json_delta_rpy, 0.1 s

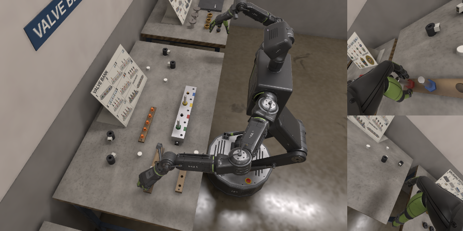R 334 -471 219, -1 -1 -100, 100 0 -1, 96, tips 15 -12 123, 23 106 124, 6 106 125, -10 40 66, -21 39 60. L 518 603 49, -1 1 -100, -86 -51 0, 30, tips 15 -23 125, 23 -67 126, 6 -69 126, -10 -41 66, -21 -39 60. Base. Camera 281 1034 1212, 15 -59 -80, -97 -24 -1

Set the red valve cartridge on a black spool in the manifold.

{"left": {"position": {"x": 0.3, "y": -0.7, "z": -5.2}, "grip": 0.21, "thumb": {"thumb_x": 0.0, "thumb_y": -1.2, "thumb_z": 0.0}, "index": {"index_x": 0.0, "index_y": 1.8, "index_z": 0.0}, "middle": {"middle_x": 0.0, "middle_y": 1.5, "middle_z": 0.0}}}
